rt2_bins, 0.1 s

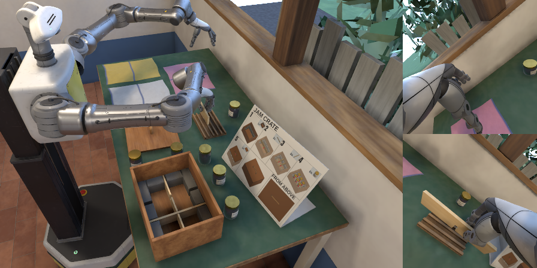R 649 97 149, 0 0 -100, 97 22 0, 2, tips 17 39 134, 25 58 135, 6 57 135, -11 55 132. L 710 462 302, 0 0 -100, -100 -10 0, 104, tips 9 10 133, 25 -112 135, 6 -113 135, -11 -113 131. Base. Camera 405 -1022 1046, 15 72 -68, 98 -19 2

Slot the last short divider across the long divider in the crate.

0 125 124 141 128 128 128 255 128 127 128 128 128 128 128 128 128 128 128 128 128 128 128 128 128 128 0 128 128 128 128 128 128 128 128 128 128 128 128 128 128 128
